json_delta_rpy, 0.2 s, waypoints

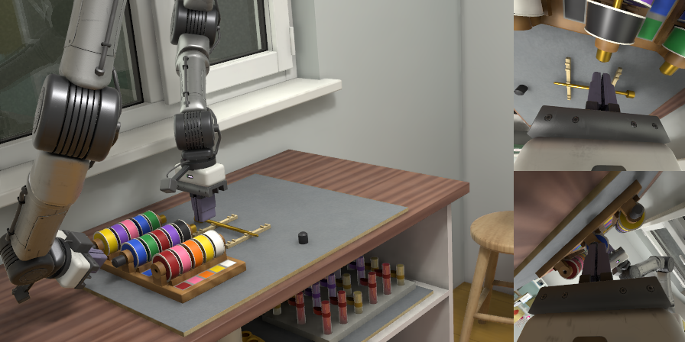R -175 -138 72, 21 86 -47, -73 45 51, 1. L -38 89 72, 0 0 -100, -87 49 0, 2. Camera 453 -1286 628, -25 92 -31, 97 23 -10

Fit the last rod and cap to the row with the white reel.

{"right": {"position": {"x": 21.7, "y": 7.5, "z": 31.7}, "rotation": {"roll": -3.4, "pitch": 3.7, "yaw": -2.6}, "grip": 0.37}, "left": {"position": {"x": -4.1, "y": 12.3, "z": 7.0}, "rotation": {"roll": 0.0, "pitch": 0.0, "yaw": 8.0}, "grip": 0.06}}
